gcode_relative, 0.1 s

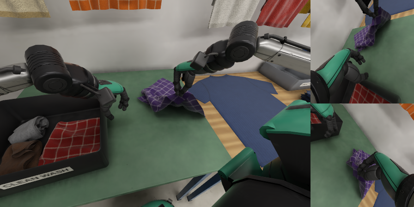R 359 -311 1043, 0 1 -100, 100 10 0, 0, tips 17 40 125, 24 50 125, 7 49 126, -10 43 56, -22 42 51. L 411 -94 1004, 1 0 -100, -50 87 0, 36, tips 15 -22 124, 24 -72 126, 6 -72 125, -10 -40 66, -21 -39 59. Base. Head -31 39. Camera 122 -45 1313, 59 -41 -70, -52 -85 6

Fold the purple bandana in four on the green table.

T2 G91 G1 X0.0 Y0.0 Z0.0 A0.0 B0.0 C0.0 S35.4
